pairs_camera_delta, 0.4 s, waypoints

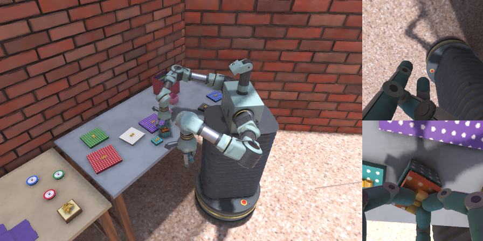R -108 42 1586, 0 76 65, 90 -29 33, 8, tips 0 -18 132, 4 6 132, -8 6 131. L 27 183 1106, 1 77 64, -76 -42 51, 32, tips 0 -34 130, 16 -14 157, -15 -7 155. Base. Camera 1936, -1 -77 -64

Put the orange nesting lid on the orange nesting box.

R: position x=+1 y=+5 z=+0 rotation rx=-0.6 ry=+0.2 rz=+0.1 grip=-8 thumb thumb_x=+0 thumb_y=+6 thumb_z=-3 index index_x=-5 index_y=-8 index_z=-5 middle middle_x=+3 middle_y=-2 middle_z=-4 | L: position x=+0 y=-1 z=+0 rotation rx=-0.1 ry=+0.0 rz=+0.0 grip=+1 thumb thumb_x=+0 thumb_y=+0 thumb_z=+0 index index_x=+0 index_y=+0 index_z=+0 middle middle_x=+0 middle_y=+0 middle_z=+0 | base forward=+0 left=+0 turn_left=+0.0
